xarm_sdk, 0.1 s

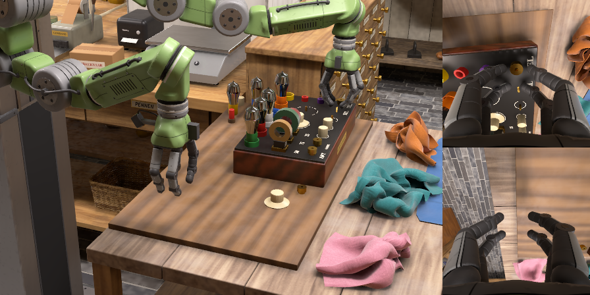R 472 -269 151, 0 0 -100, 0 100 0, 40, tips 18 -28 146, 18 28 146, -18 28 146, -18 -28 146. L 653 405 104, 0 -7 -100, 100 -9 0, 33, tips 19 25 146, 18 -24 146, -18 -16 147, -18 16 147. Base. Camera 1028 -1399 821, -34 84 -43, 93 37 0
right.set_servo_cartesian([472.3, -269.3, 150.9, -180.0, -0.1, 180.0])
right.set_gripper_position(268)
right.move_thumb(18.4, -27.9, 146.2)
right.move_index(18.4, 27.9, 146.5)
right.move_middle(-18.4, 28.2, 146.3)
right.move_ring(-18.4, -28.2, 146.4)
left.set_servo_cartesian([653.2, 404.6, 104.5, 179.9, 3.7, 85.0])
left.set_gripper_position(220)
left.move_thumb(19.2, 25.0, 146.1)
left.move_index(18.4, -23.7, 145.9)
left.move_middle(-18.4, -16.1, 146.8)
left.move_ring(-18.4, 15.7, 146.8)
base.move(0.0, 0.0, 0.0)

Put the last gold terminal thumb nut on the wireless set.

right.set_servo_cartesian([472.2, -269.2, 151.0, -180.0, -0.1, 180.0])
right.set_gripper_position(270)
right.move_thumb(18.4, -28.1, 146.3)
right.move_index(18.4, 28.2, 146.5)
right.move_middle(-18.4, 28.5, 146.5)
right.move_ring(-18.4, -28.5, 146.5)
left.set_servo_cartesian([652.8, 405.1, 104.4, 179.9, 3.7, 85.1])
left.set_gripper_position(245)
left.move_thumb(18.2, 25.0, 147.1)
left.move_index(18.4, -25.7, 146.9)
left.move_middle(-18.4, -23.9, 146.6)
left.move_ring(-18.4, 23.6, 146.6)
base.move(0.0, 0.1, 0.0)
